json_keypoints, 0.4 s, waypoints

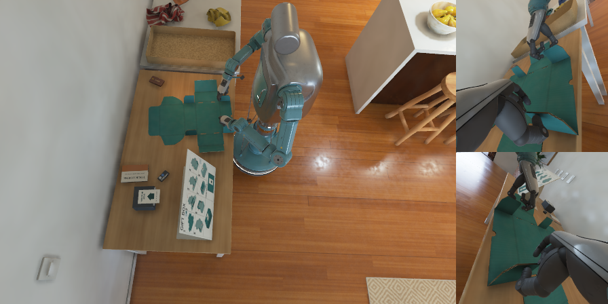R 320 -111 61, 5 6 -100, 65 76 8, 19, tips 21 25 104, 17 74 108, 6 44 74. L 325 111 63, 5 -6 -100, -63 78 -8, 18, tips 21 -25 103, 16 -74 107, 6 -44 74. Base. Camera 500 929 1544, -10 -40 -91, -99 12 6
{"right": {"points": [314.5, -117.8, 180.8, 307.2, -125.3, 59.7, 332.6, -95.8, 62.6], "thumb": [21.5, 24.9, 104.1], "index": [16.5, 74.1, 107.6], "middle": [6.3, 43.7, 74.5]}, "left": {"points": [319.4, 118.4, 182.9, 313.1, 125.5, 61.7, 337.1, 95.8, 64.8], "thumb": [21.3, -25.4, 103.4], "index": [16.4, -73.8, 107.4], "middle": [6.1, -43.6, 74.2]}, "base": [0.0, 0.0, 0.000]}

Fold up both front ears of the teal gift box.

{"right": {"points": [315.1, -78.3, 148.7, 307.5, -87.2, 27.2, 336.7, -53.6, 31.1], "thumb": [17.5, 18.9, 106.5], "index": [16.6, 73.5, 107.8], "middle": [6.3, 43.7, 74.1]}, "left": {"points": [318.4, 79.0, 149.5, 311.3, 88.3, 28.0, 339.4, 53.7, 31.9], "thumb": [17.4, -19.2, 106.4], "index": [16.4, -73.7, 107.4], "middle": [6.6, -43.5, 74.3]}, "base": [0.3, 0.0, 0.000]}
